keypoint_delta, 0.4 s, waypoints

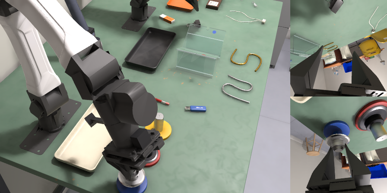R -22 602 397, 38 87 -30, 61 1 79, 31. L 212 537 1036, 55 79 -27, 78 -37 50, 75. Camera 657, 1 69 72, 100 -1 0

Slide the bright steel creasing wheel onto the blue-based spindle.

R499524500508499508496499492 L500500500
